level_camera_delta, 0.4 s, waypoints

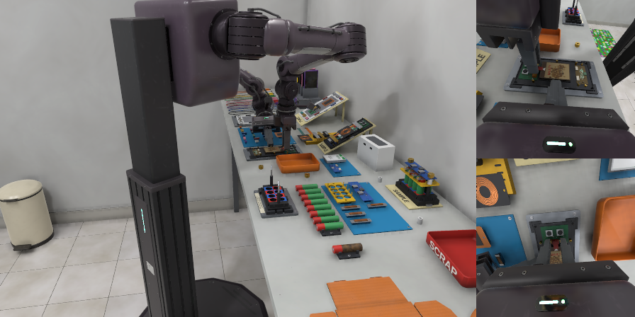R 159 508 1320, 0 100 0, 10 0 -99, 19. L 105 518 1363, 10 52 -85, -99 0 -11, 0. Base. Camera 1391, -1 39 92, 100 3 0

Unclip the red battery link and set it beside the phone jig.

R501506500500500500481 L499508480498501500500 B500500500
